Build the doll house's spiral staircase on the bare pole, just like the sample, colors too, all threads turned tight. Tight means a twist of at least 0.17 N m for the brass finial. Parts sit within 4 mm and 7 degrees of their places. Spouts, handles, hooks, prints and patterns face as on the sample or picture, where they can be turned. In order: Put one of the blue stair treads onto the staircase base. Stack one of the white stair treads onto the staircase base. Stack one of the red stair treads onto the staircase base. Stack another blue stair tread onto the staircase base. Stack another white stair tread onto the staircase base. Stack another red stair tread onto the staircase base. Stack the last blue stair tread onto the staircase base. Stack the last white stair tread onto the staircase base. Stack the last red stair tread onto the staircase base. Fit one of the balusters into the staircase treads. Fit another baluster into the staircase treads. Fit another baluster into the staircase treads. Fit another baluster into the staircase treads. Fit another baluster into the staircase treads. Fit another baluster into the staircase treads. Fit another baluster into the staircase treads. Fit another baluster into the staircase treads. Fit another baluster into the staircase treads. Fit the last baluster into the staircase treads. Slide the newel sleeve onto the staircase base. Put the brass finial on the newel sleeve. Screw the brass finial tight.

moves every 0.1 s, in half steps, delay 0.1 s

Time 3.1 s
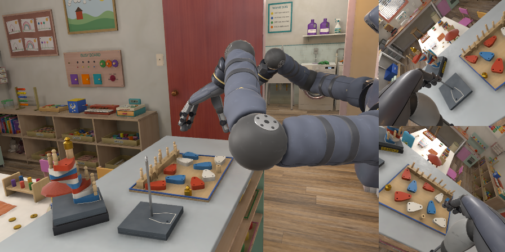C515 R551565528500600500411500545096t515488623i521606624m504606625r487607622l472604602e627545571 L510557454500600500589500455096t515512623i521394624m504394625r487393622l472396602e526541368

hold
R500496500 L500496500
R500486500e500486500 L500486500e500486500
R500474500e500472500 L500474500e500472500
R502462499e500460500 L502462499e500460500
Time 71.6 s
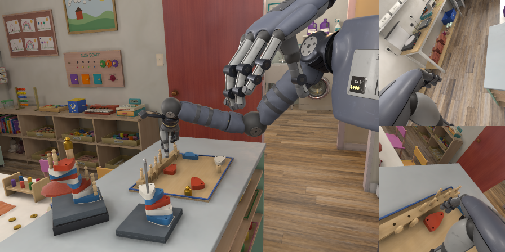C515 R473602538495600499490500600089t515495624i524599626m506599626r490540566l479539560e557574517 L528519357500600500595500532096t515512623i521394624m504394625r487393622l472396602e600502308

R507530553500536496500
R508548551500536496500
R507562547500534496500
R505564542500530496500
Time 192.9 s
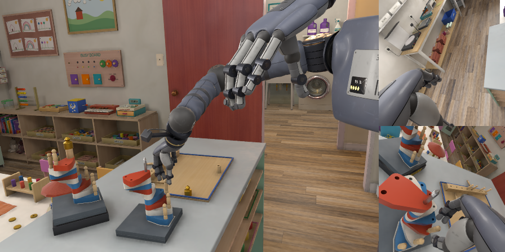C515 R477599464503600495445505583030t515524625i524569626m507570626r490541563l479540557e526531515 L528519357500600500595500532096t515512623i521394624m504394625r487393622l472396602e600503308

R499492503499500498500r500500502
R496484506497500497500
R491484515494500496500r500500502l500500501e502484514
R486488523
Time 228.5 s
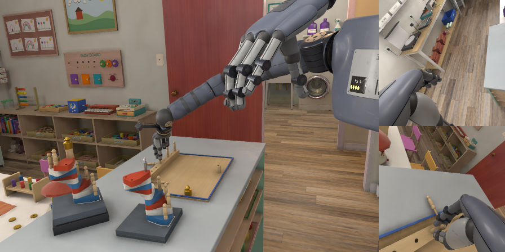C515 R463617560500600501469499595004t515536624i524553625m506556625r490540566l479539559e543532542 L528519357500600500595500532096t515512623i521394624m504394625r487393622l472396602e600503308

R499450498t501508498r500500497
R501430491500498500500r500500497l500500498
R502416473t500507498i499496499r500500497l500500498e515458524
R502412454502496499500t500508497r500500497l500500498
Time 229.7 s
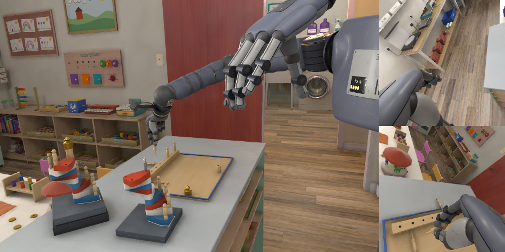C515 R463589519498600505457495590002t516538624i524552626m506556626r490541557l479541551e538523539 L528519357500600500595500532096t515512623i521394624m504394625r487393622l472396602e600503308

R503500390503490501500i499497498r500502499
R503502390503490501500
R501502391501490502500e465508437
R500500393501490502500e465504432
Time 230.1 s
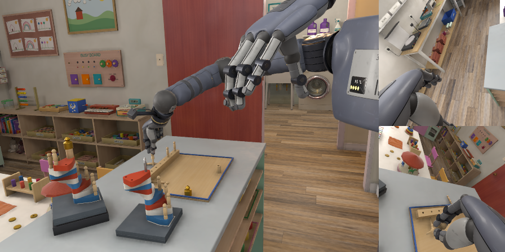C515 R463589499497600506452493587002t516537624i524552625m506556626r490543556l478542551e532526530 L528519357500600500595500532096t515512623i521394624m504394625r487393622l472396602e600503308

R501500400503492501500
R503502410503492501500
R501500435
R501500462500496500500
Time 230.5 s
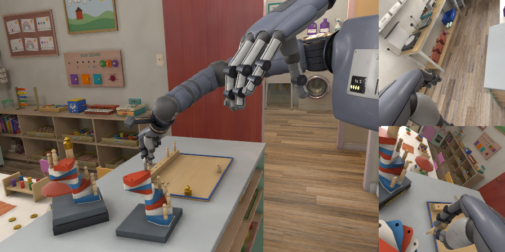C515 R463589475496600508446491584002t516537624i524552625m506556626r490543556l478542551e525528514 L528519357500600500595500532096t515512623i521394624m504394625r487393622l472396602e600502308

R500500485
R500500496
hold
hold
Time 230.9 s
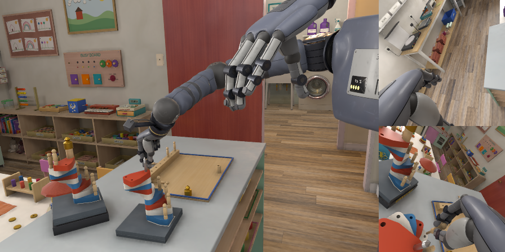C515 R463589472496600508445491583002t516537624i524552625m506556626r490543556l478542551e525528512 L528519357500600500595500532096t515512623i521394624m504394625r487393622l472396602e600502308

R502502499503500497500
R503506497503502492500
R503508497
R502508499501500497500
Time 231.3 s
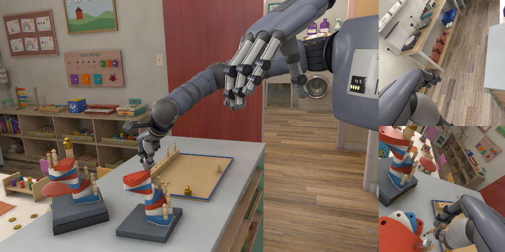C515 R464590471499600509445492583002t516537624i524552625m506556626r490543556l478542551e525528510 L528519357500600500595500532096t515512623i521394624m504394625r487393622l472396602e600502308

R501512502t499508498m500494497
R501516502
R500518500
R498516501
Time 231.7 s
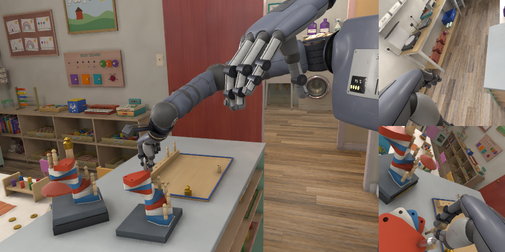C515 R464593471500600509445492583002t515537624i524552625m506556625r490543556l478542551e525530510 L528519357500600500595500532096t515512623i521394624m504394625r487393622l472396602e600502308

R500510500
Rt499509496m500494497
R501510502t499511496i499497499m500493497
Rt500512496i499496499
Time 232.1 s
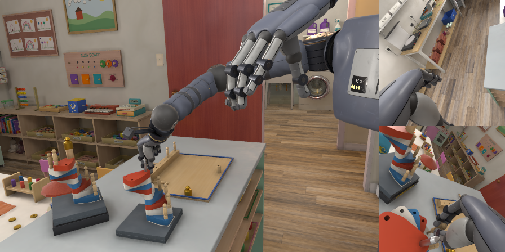C515 R464593471499600509445492583001t515538624i524552625m506556625r490543556l478542551e525530510 L528519357500600500595500532096t515512623i521394624m504394625r487393622l472396602e600502308

Rt500509497i499497499m500494497
R502504499t500503499i500499499m500498499
R502498499t500499500i500501500m500501500
R500494500492500497500t500498500i500502500m500502500
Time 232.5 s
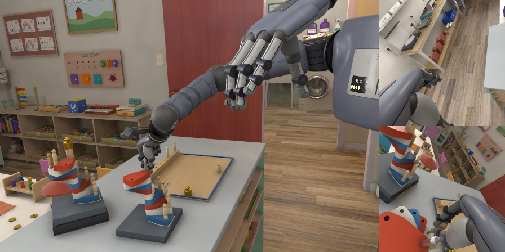C515 R464594471499600509445492583002t515537624i524552625m507556625r490543556l478542551e525530510 L528519357500600500595500532096t515512623i521394624m504394625r487393622l472396602e600503308

R499490503484500494500t500497500i500503500m500503500e501484519
R498482505477500492500t500496500i500504500m500504500e506484530
R500476504475500493500t500489500i502516500m500512500r500500503l500500503
R502484504485500495500i500515500r500499504l500499503
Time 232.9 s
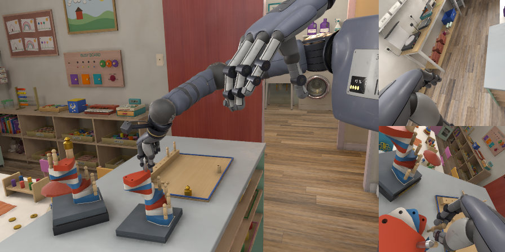C515 R464591471504600497445505583011t515533624i524557625m506561625r490543556l478542551e526528515 L527519357500600500595500532096t515512623i521394624m504394625r487393622l472396602e600502308

R500494500495500498500i499510500m500507500r500498507l501498506
R499500498r500499504l500499503
Rr500501503l500500503
Rr500500502l500500502
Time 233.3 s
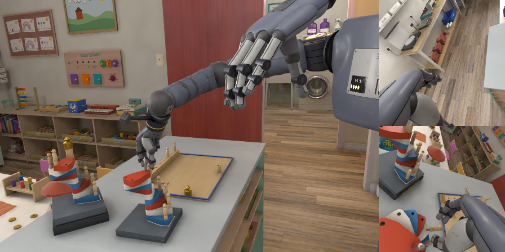C515 R464590471505600492445509583030t515525624i524569625m507570625r490541562l479540556e526527516 L528519357500600500595500532096t515512623i521394624m504394625r487393622l472396602e600502308

hold
R501500502
R501500502r500500502l500500501
Rr500500502
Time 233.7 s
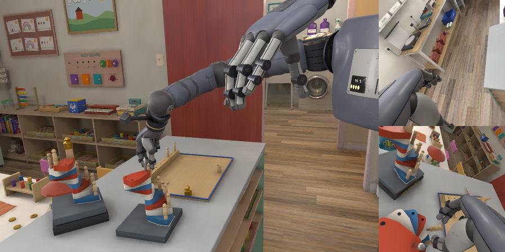C515 R464590471505600492445509583030t515524624i524569625m507570625r490541564l478540558e526527516 L528519357500600500595500532096t515512623i521394624m504394625r487393622l472396602e600502308

Rr500499501
Rr500499501l501499501
hold
R501494502
R499482503
R494476511
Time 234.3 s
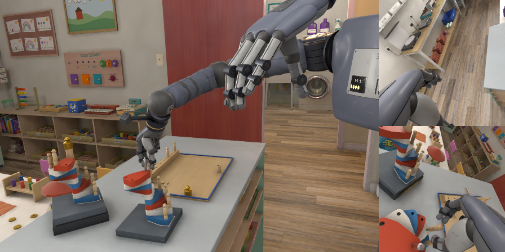C515 R464589472505600493445509583030t515524624i524569625m507570625r490540566l479539560e526527517 L528519357500600500595500532096t515512623i521394624m504394625r487393622l472396602e600502308

R488480523
R486490528
R488502523
R492508512
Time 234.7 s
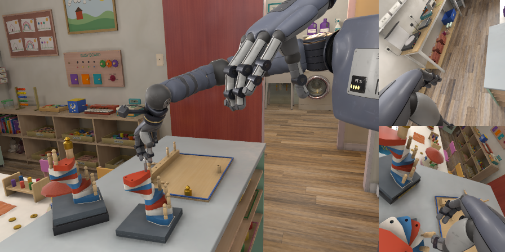C515 R462585476505600492445509583030t515524624i524569625m507570625r490540566l479539560e527526518 L528519357500600500595500532096t515512623i521394624m504394625r487393622l472396602e600502308

R497512503
R498516501
R498522501
R499530503t499500501
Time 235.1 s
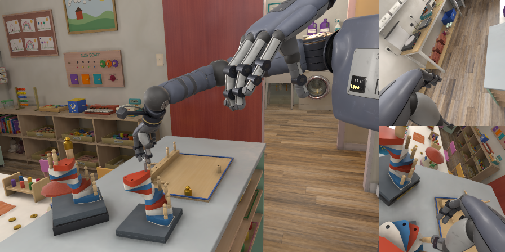C515 R461587477505600492445509583031t516524624i524569625m507570625r490540566l479539560e527526519 L528519357500600500595500532096t515512623i521394624m504394625r487393622l472396602e600502308

R500538504t499501501
R500546504
R500552506t499505500
R501562508t500508499
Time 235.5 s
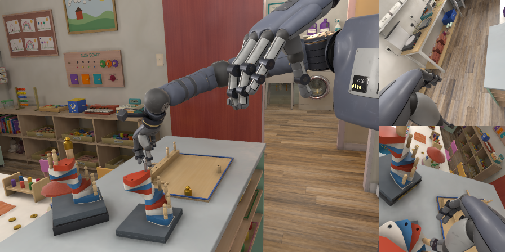C515 R460589476504599490445510583036t514518625i524569625m507570625r490540566l479539560e527528518 L529519356500600500595500532096t515512623i521394624m504394625r487393622l472396602e600502308

R500572511t501509499e501520491
R500578511t502511499
Rt502512500
R502568510t503514500
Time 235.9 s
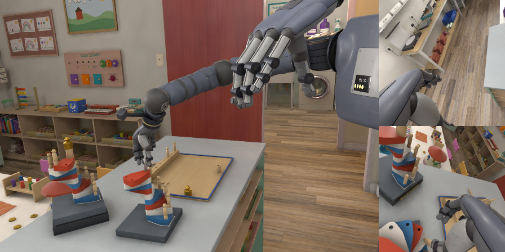C515 R460589476504599487445513583037t513518624i524569625m507570625r490540566l479539560e527528518 L530519356499600500595501532096t515512623i521394624m504394625r487393622l472396602e600502308

R503556507t504515500
R503544507t504516500
R503536507t504516499
R502532506t503516499
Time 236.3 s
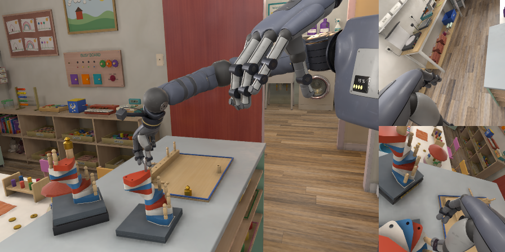C515 R460589476506599487445514583035t514520625i524569625m507570625r490540566l479539560e527527518 L529519356500600500595500532096t515512623i521394624m504394625r487393622l472396602e600503308

hold
Rt501507499
Rt500501500
Rt500499500
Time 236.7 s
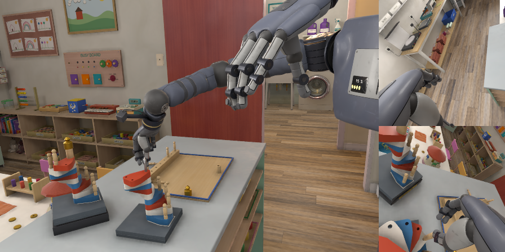C515 R461590476505599490445511583020t517534624i524569625m507570625r490540566l479539560e527528518 L528519357500600500595500532096t515512623i521394624m504394625r487393622l472396602e600502308

R500516504t499496500
R499500503t499494501
R501492497t498496501i500501500
R505490491505500502500t498501500i500499500m500497499r500500499l500500499
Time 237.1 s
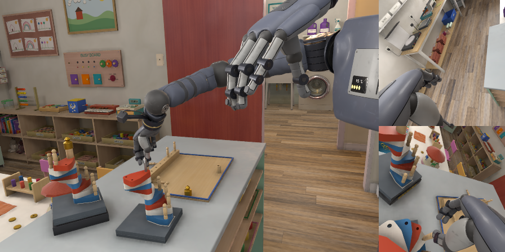C515 R461590477505600492445510583023t517532623i524569625m507570625r490540566l479539560e527527518 L528519357500600500595500532096t515512623i521394624m504394625r487393622l472396602e600503308

R512490486507500506500t499507498i500496499m500495498r500500497l500500497
R516492480509500507500t500510497i499495499m500494498l501500497
R516494480509500507500t500496501i500502501m500502501r500500501l500500501
R509496485509500505500t500497501i500501501m500501501r500500501l500500501
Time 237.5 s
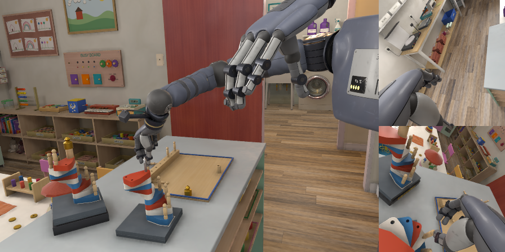C515 R462588474502600496445504583015t516536622i523566624m507565623r490540564l479539557e526527517 L528519357500600500595500532096t515512623i521394624m504394625r487393622l472396602e600502308

R506498493t499491502i501500501m500501502r500500502l500500502
R503500497
hold
hold
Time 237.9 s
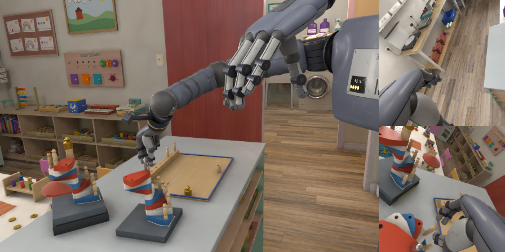C515 R464587472500600500445500583022t515529624i524567625m507566625r490540566l479539559e526527515 L527519357500600500595500532096t515512623i521394624m504394625r487393622l472396602e600502308

R482508523491500495500t500496501i500503500m500503500
R468516542485500489500t500496500e507494521
R476516536488500492500
R492514512
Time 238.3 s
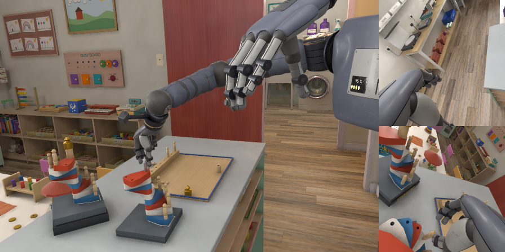C515 R460589477505600493445508583029t515525624i524569625m507569626r490540566l479539559e527527518 L528519357500600500595500532096t515512623i521394624m504394625r487393622l472396602e600502308

R504520498
R509530496
R507542497t501499501
R503554503
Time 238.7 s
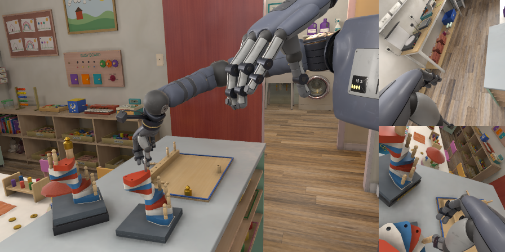C515 R460590477504600491445509583028t515526623i524569625m507569626r490540566l479539559e527527518 L528519357500600500595500532096t515512623i521394624m504394625r487393622l472396602e600502308

R499560507503500497500t500498502
R499560507
R502554506
R503552503
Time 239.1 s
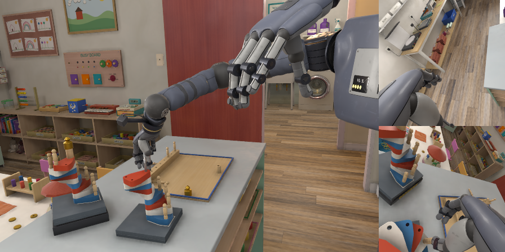C515 R460593477504599489445511583032t514522624i524569625m507569626r490540566l479539559e527529518 L529519357500600500595500532096t515512623i521394624m504394625r487393622l472396602e600502308

R501540502t502501501
R503524501t502501501
R503512501t502501501
R504504498
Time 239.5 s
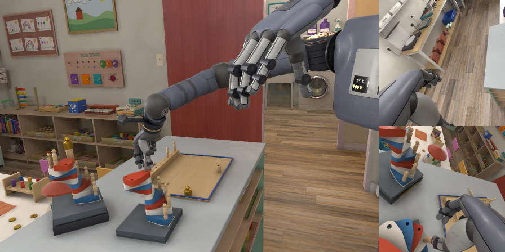C515 R460593477505599489445512583031t515523625i524569625m507569626r490540566l479539559e527529518 L529519357500600500595500532096t515512623i521394624m504394625r487393622l472396602e600503308

R504502498t501502500
hold
hold
hold
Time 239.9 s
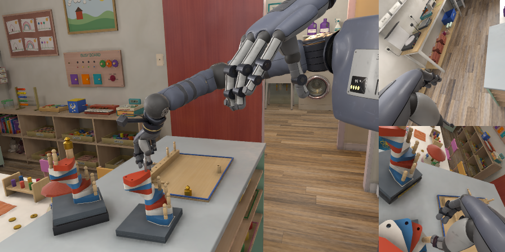C515 R461593477506599491445510583030t516524625i524569625m507569626r490540566l479539559e527529518 L528519357500600500595500532096t515512623i521394624m504394625r487393622l472396602e600503308

hold
Rt500501499
hold
Rt499501499
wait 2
R500498500
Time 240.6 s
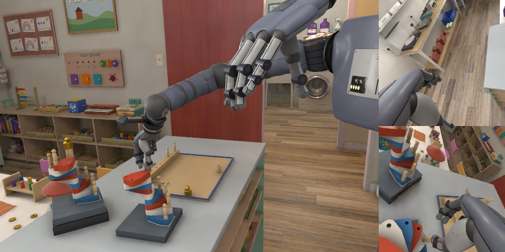C515 R461593477505600492445510583030t516524624i524569625m507569626r490540566l479539559e527529518 L528519357500600500595500532096t515512623i521394624m504394625r487393622l472396602e600502308

R502490504t499501500
R503482512
R503476527501504502500t500499500
R505476552501508502500e510480535
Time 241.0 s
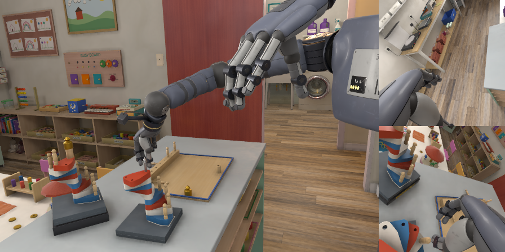C515 R461590480505600492446509584029t515525624i524569625m507569626r490540566l479539559e528527520 L527519357500600500595500532096t515512623i521394624m504394625r487393622l472396602e600502308

R507478577503512501500t500503501i500495500m500495500
R510486596503514501500
R512496606503516501500t500505500
R511500608503516501500t500505499i499497500m500497499
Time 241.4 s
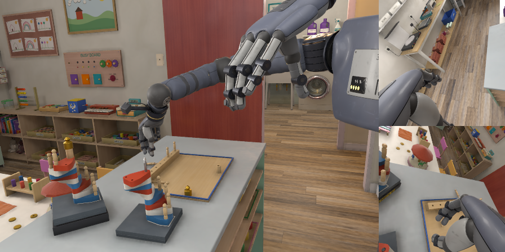C515 R463587496503600494453507588023t515527625i524565626m507565626r490540566l479539559e532525529 L528519357500600500595500532096t515512623i521394624m504394625r487393622l472396602e600503308

R510500606503516501500t500502500i500499500m500500499
R510500606503516501500
R510500606503516501500t500499500m500501500e533488542
R509500609503516501500e532484539
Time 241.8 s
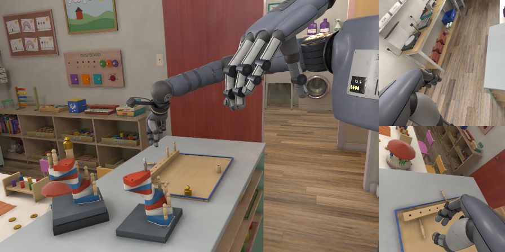C515 R465587522502600495466505594019t515530625i524564626m507564625r490540566l479539559e541523542 L528519357500600500595500532096t515512623i521394624m504394625r487393622l472396602e600503308

R509500609503516501500
R510502606504516500500
R510506606504516500500
R511520604503516501500
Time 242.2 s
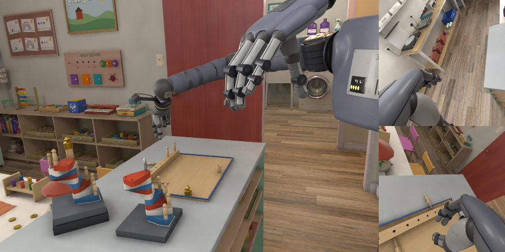C515 R467587543501600497476503597020t515529624i524564626m507564625r490540566l479539559e546521548 L528519357500600500595500532096t515512623i521394624m504394625r487393622l472396602e600503308

R509536598503514501500
R509552592503514501500
R508562586503512501500
R508564581504512500500
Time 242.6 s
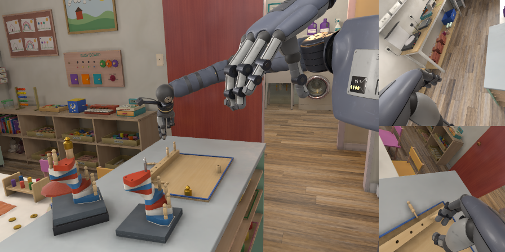C515 R469598566500600498487502599020t515529624i524564626m507564625r490540566l479539559e549524550 L528519357500600500595500532096t515512623i521394624m504394625r487393622l472396602e600503308

R506560576504512500500
R504546557503508501500
R504530535501504502500
R503514516501502502500
